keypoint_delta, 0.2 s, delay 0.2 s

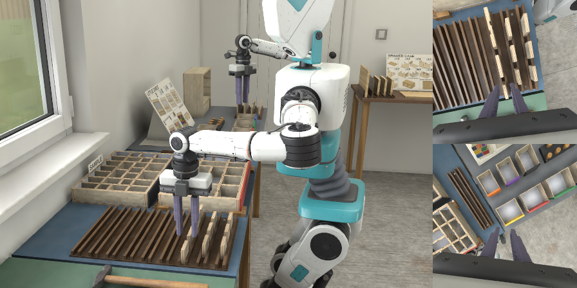R 116 427 1895, 0 100 0, 73 0 68, 30. L -78 590 1031, 0 100 1, 97 0 -23, 30. Base. Camera 666, 0 32 95, 100 0 0

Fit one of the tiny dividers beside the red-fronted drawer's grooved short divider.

R500500500 L494508480499500501497500494 B500500500
